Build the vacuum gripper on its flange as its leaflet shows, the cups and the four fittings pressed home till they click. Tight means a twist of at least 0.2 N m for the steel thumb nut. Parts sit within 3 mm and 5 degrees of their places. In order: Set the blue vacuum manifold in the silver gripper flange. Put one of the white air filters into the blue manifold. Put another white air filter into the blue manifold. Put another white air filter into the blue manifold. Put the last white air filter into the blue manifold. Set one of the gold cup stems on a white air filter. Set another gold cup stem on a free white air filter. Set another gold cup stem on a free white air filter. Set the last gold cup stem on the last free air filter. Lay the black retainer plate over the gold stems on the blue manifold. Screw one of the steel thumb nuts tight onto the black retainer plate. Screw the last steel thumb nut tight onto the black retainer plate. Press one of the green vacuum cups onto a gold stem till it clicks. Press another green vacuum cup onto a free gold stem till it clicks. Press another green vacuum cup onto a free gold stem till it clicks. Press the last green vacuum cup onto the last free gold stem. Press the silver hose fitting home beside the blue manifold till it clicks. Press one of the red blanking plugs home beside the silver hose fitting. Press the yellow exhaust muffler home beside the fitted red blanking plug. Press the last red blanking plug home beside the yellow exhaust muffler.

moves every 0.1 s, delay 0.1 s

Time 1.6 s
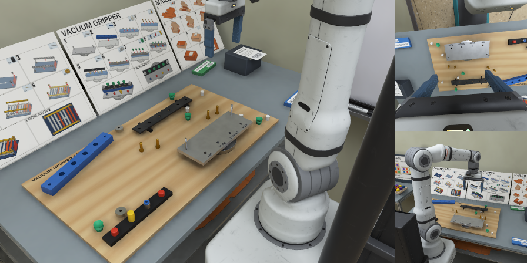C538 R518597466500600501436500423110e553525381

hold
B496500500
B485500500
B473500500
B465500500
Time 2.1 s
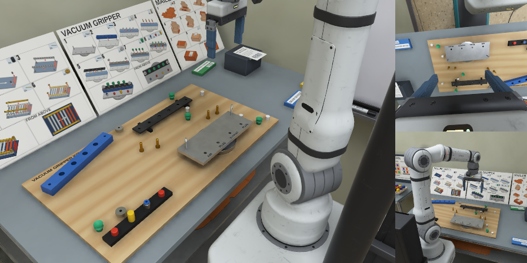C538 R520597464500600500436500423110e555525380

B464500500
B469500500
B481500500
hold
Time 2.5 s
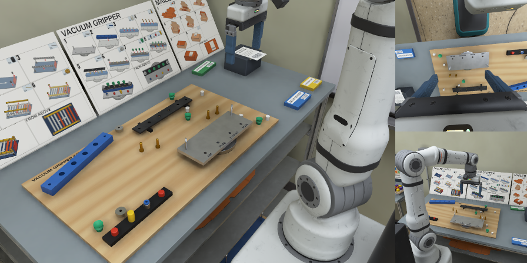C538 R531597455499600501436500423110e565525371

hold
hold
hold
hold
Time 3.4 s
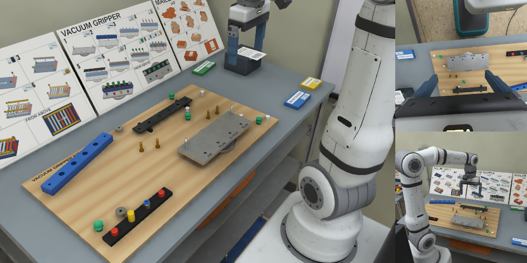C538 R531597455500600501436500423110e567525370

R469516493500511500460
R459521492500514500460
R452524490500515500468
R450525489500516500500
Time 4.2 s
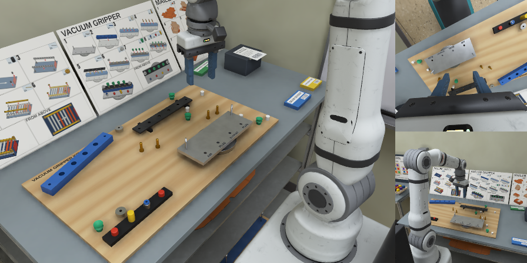C538 R500613449500600500413500451054e557526381

R450525490500516501500
R450525490500515501500
R449525489500515501500
R450526489500516501500
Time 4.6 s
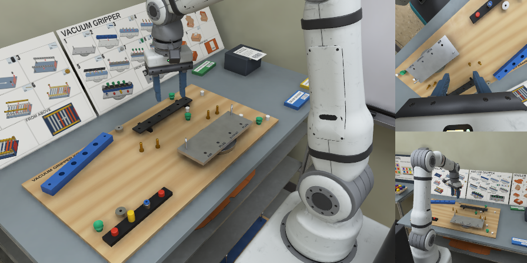C538 R480623444500600500404500471054e545529388

R450525489500516500500
R450526490500516500500
R449526490500516501500
R450526490501516501500
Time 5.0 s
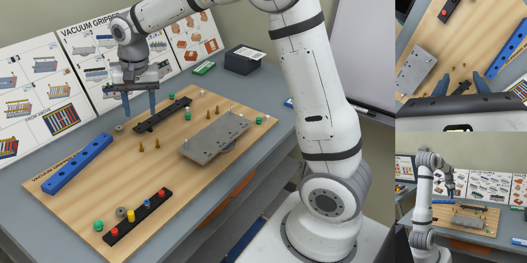C538 R460633440501600500400501492054e530536393

R450525489501515501500
R450525489500515501500
R450526490500516501500
R451526490500516501500
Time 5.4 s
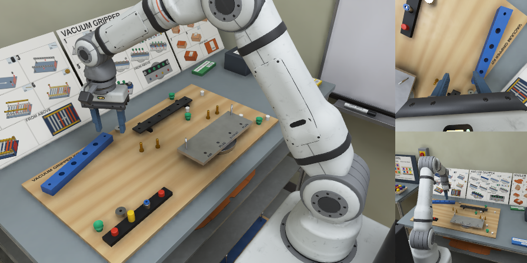C538 R440644436500600501401500514054e514545396

R455526490500516501500
R461524492500515501500
R475520496500513501500
R487515498500510501500
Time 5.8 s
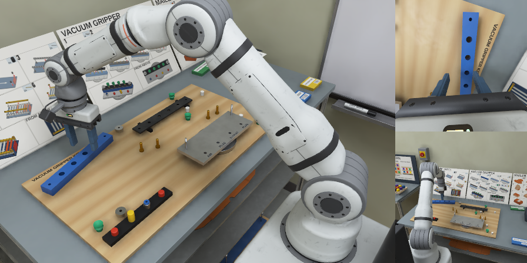C538 R422654432500600500407500535054e500557398

R496508500500506501500
hold
R500500500
hold
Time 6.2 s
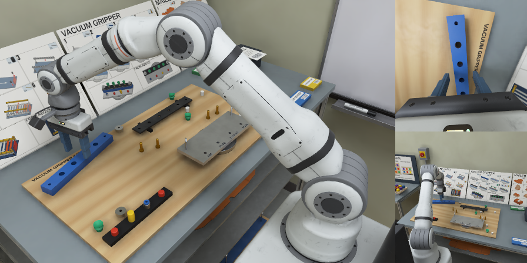C538 R419658432499600500410499544054e496561398

hold
hold
R500504500
R500509499
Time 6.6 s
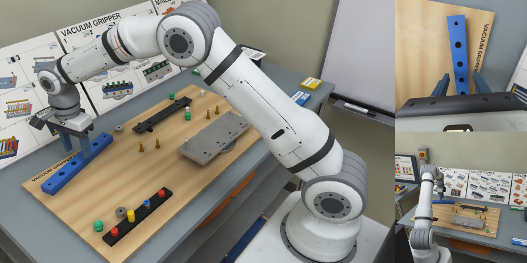C538 R419658432499600500410499544054e497561398

R500514499
R500516500
R501515500
R501512500
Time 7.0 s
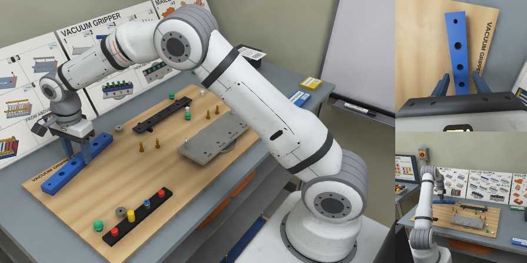C538 R419664431499600500410499544054e495563399

R500507500
R500503500
R500501500
R500500500500500500460
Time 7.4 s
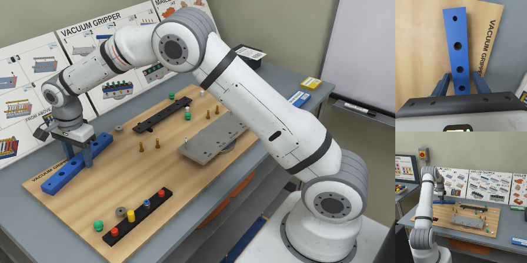C538 R419666431499600500410499544054e494564399

R500500500500500500460
R500500500500500500460
R501500500500500500460
R501499500500500500460
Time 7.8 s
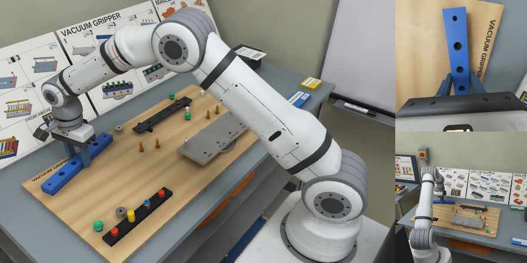C538 R419667431499600500410499544036e494564399

hold
hold
R500499500
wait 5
R500498499
hold
hold
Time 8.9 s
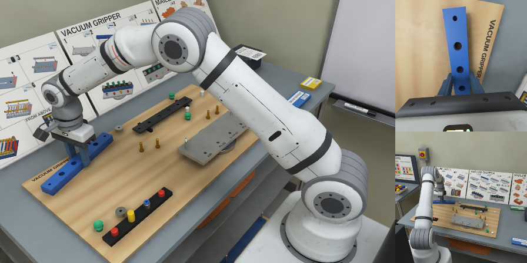C538 R419667431499600500410499544036e494564399

R501490500
R503480501
R517473506500501500500
R533472510500502500500
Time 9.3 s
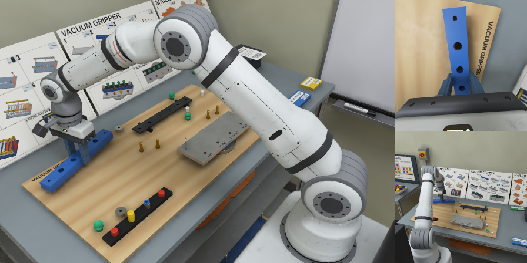C538 R419662431499600500410499544036e495562399

R545475515500503500500
R549479516500503500500
R552484516500504500500
R552485516500504500500
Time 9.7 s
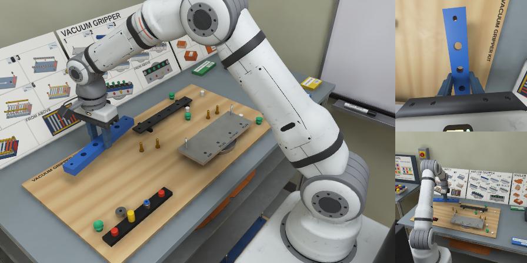C538 R437654437499600500412499548036e507551399

R553486516500504500500
R552487517500503499500
R552488517500503499500
R552489517500504500500
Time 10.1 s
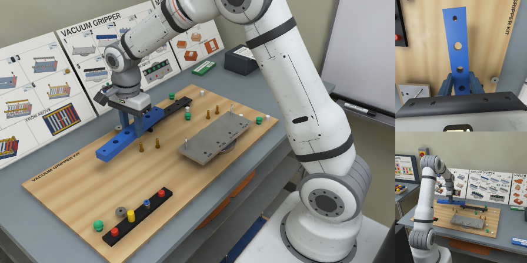C538 R458649444499600500415499552036e521542399

R553490516500504500500
R553491517500504500500
R553491517500503499500
R553492517500503499500
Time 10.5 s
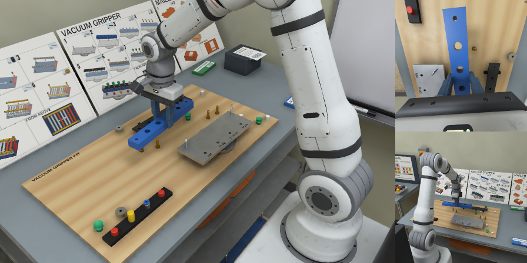C538 R479646450498600500418499557036e534535398

R553494517500504499500
R552496517500504500500
R549498516500504500500
R543501513500503500500
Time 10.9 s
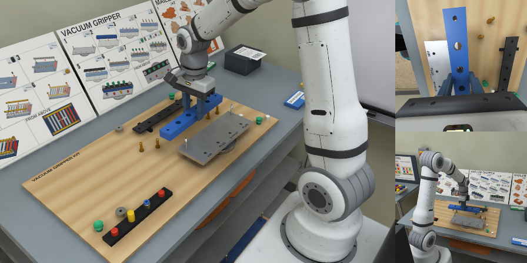C538 R500644457499600500420499561036e545532397

R528506509501503499500
R514508505501502499500
R504506502
hold
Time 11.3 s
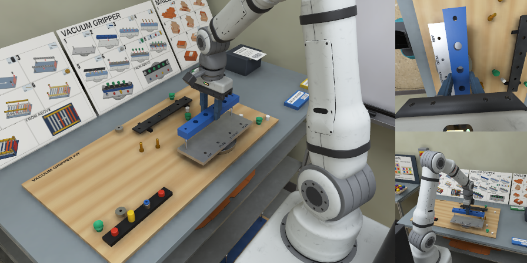C538 R510647460499600501423499563036e549531398

hold
hold
R500501500500501500500
R500503499
R500505499
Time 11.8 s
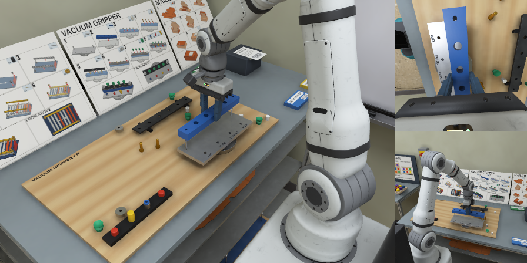C538 R511648460499600501423499564036e549531398

R500505500
R500506501
R500507502
R500505501
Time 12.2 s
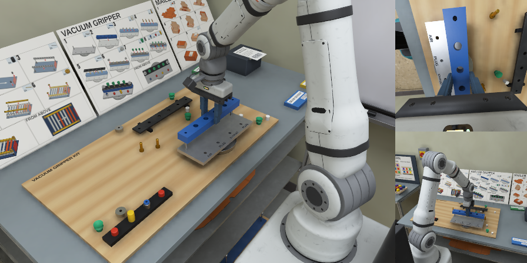C538 R511651460500600501423499564036e548532400

R500503501500501500500
R500501498
R501501496
R501501497
